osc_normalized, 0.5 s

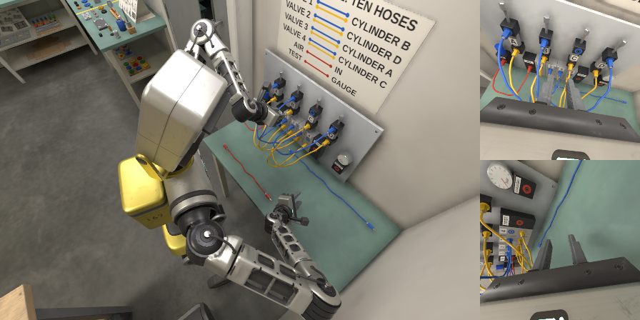R 431 -109 86, 78 39 -50, -11 -69 -71, 32. L 439 140 350, 75 23 -62, 29 -96 0, 25. Base. Camera 110 -379 986, 16 51 -84, 93 -37 -5

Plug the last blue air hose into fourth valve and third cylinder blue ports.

[0.243, -0.395, 0.055, -0.370, 0.050, -0.411, 0.41, -0.461, -0.175, -0.102, 0.035, 0.015, 0.300, 0.45, 0.000, 0.000, 0.000]
